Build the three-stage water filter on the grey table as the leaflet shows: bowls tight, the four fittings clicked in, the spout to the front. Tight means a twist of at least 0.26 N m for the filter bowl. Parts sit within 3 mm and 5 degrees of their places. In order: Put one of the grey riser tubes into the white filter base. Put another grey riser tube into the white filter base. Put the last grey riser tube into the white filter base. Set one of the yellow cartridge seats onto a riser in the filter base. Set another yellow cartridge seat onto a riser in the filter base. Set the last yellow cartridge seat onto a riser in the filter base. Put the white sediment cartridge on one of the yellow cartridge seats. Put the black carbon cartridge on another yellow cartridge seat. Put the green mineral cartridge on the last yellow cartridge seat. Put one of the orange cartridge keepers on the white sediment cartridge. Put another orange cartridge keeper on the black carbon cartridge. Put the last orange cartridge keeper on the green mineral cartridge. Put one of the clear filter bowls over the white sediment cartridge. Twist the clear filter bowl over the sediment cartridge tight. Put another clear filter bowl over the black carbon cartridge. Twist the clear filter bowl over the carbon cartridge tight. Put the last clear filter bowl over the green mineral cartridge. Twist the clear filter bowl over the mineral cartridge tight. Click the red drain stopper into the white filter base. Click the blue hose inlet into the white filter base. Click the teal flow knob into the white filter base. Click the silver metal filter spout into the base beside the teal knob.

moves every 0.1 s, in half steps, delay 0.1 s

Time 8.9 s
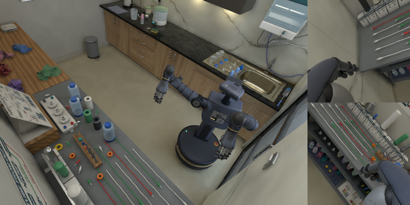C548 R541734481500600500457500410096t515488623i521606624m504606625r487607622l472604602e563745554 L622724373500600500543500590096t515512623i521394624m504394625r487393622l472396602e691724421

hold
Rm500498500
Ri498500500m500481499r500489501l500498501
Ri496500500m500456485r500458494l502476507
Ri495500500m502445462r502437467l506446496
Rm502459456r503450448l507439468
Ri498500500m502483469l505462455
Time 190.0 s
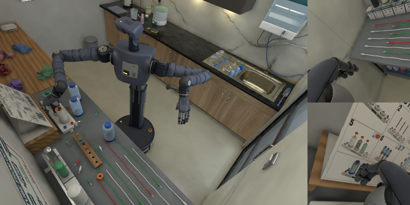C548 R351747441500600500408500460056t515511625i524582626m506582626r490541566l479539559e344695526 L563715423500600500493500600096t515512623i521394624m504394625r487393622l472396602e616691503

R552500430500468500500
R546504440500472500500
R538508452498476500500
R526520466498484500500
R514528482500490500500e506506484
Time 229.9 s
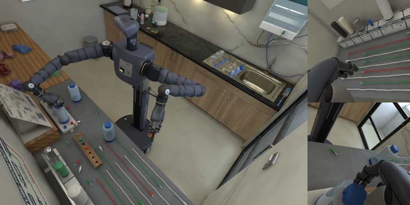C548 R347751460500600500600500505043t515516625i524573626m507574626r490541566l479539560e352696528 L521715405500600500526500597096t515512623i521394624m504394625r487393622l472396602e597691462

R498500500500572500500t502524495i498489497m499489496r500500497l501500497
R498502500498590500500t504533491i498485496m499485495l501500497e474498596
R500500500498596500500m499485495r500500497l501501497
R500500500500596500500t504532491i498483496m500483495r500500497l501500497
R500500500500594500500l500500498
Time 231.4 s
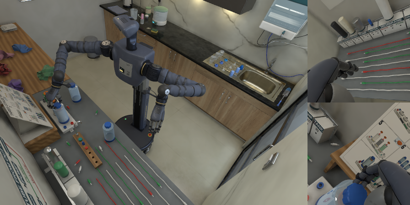C548 R347751460501600499437500423039t514519624i525572626m506573626r490541557l478541551e346693557 L521715405500600500526500597096t515512623i521394624m504394625r487393622l472396602e597691462

R502500500502598500500
R502500500502598502500e512512408
R502500500502592502500
R502500500502578500500
R504500500504556500500
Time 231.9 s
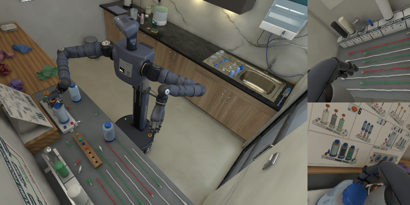C548 R347751461500600498400501506039t515518624i525572626m506573626r490542556l478541551e349697537 L521715405500600500526500597096t515512623i521394624m504394625r487393622l472396602e597691462

R504500500504528500500
hold
hold
R502500500502496500500t503520496i498489498m500489497r500501500
R502500498502492500500t500503500i500498500m500498500r500501500
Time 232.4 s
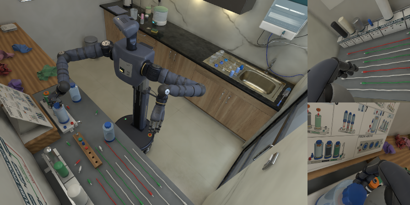C548 R347751461500600499402500518039t515518624i525572626m506573626r490542556l478541551e350698534 L521715405500600500526500597096t515512623i521394624m504394625r487393622l472396602e597691462

R502500498502490500500t499499500i500501500m500501500r500499500
R502500498500486500500t499498500i500502500m500503500r500499500
R502500498500468500500t499497500i500503500m500503500e492488524
R502500500500448500500t500495500i500506500m500505500r500500501l500499501
R500498502500426500500t500494499i499508499m500508499r500498503l501498503
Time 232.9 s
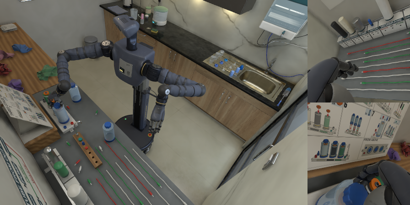C548 R347751460500600500400500498047t515515625i525576626m506577626r490542556l478541551e348696540 L521715405500600500526500597096t515512623i521394624m504394625r487393622l472396602e597691462

R500500504500410500500t500496499i499506499m500506499r500499506l500499505
R498500502500404500500t500499500i499502500m500502500r500499504e490486582
R498500502500404500500m500499500r500500503l500500502
R498498500498404500500r500500502l500500502
R500500500498406500500r500500502e500482548
